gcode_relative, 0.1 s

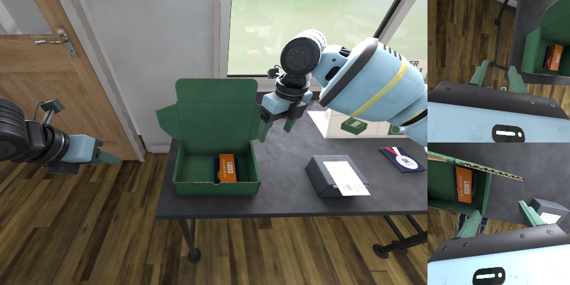R 559 -172 180, 0 0 -100, 45 -89 0, 83. L 468 274 165, 43 -17 -89, -7 -98 16, 45. Base. Head 0 46. Camera 202 1 508, 70 0 -72, 0 -100 0

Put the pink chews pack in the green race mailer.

T1 G91 G1 X9.8 Y-22.9 Z-1.9 A-0.4 B0.0 C4.9 S79.4
